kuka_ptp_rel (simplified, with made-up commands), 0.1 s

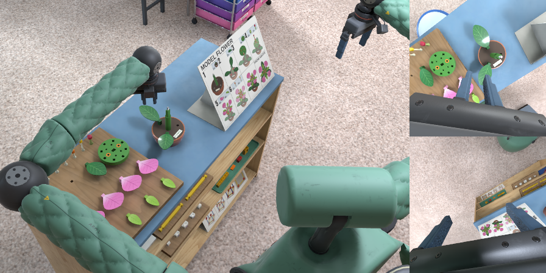R joints 37 102 -12 112 -71 110 -160, 493 -650 429, 0 0 -100, 0 100 0, 110. L joints 101 25 -91 97 93 -84 -137, 802 -45 265, 16 -9 -98, -48 -88 0, 24. Torso joints 616. Camera -77 450 1293, 48 -42 -77, -60 -80 5

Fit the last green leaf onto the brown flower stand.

R: PTP_REL {A1 0.13, A2 0.05, A3 -0.24, A4 -0.04, A5 -0.01, A6 -0.10, A7 -0.10}
L: PTP_REL {A1 -0.44, A2 1.95, A3 -0.63, A4 0.87, A5 -1.37, A6 0.17, A7 3.75}
